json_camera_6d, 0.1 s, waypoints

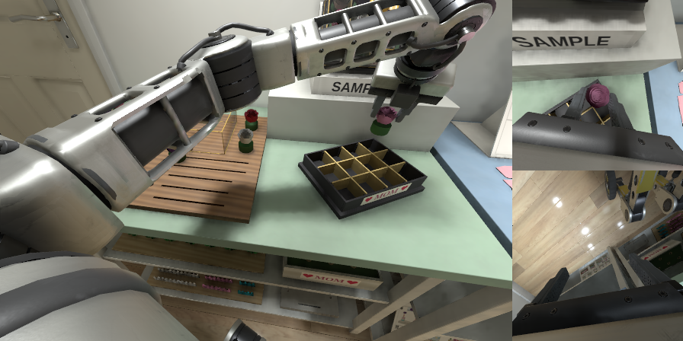R 401 268 80, 0 74 67, -85 -36 39, 110. L 284 -124 448, 21 34 92, 91 29 -31, 39. Base. Head 32 42. Camera 345, 0 -74 -68
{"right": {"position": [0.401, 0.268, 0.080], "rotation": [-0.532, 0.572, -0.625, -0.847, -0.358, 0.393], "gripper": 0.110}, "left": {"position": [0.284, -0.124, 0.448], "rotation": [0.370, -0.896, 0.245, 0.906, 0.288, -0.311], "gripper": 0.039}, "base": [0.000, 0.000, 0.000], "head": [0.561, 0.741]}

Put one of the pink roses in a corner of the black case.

{"right": {"position": [0.401, 0.267, 0.081], "rotation": [-0.532, 0.572, -0.625, -0.847, -0.359, 0.392], "gripper": 0.110}, "left": {"position": [0.287, -0.125, 0.449], "rotation": [0.370, -0.897, 0.242, 0.904, 0.288, -0.316], "gripper": 0.029}, "base": [0.000, 0.000, 0.000], "head": [0.558, 0.740]}
